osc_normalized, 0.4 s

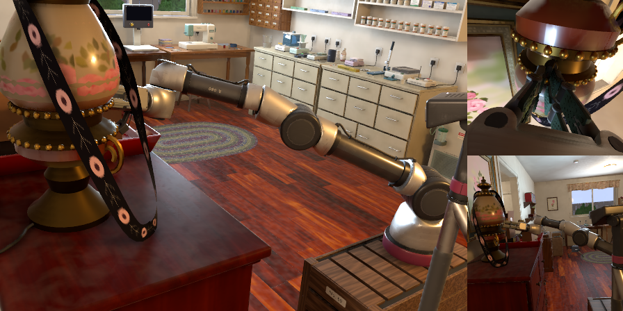R 551 772 1336, -48 83 28, -83 -53 17, 10. Camera -382 1047 1579, 76 -53 -36, -55 -83 6

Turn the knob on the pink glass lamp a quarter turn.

[0.024, 0.020, -0.009, -0.225, 0.356, 0.090, 1.00]
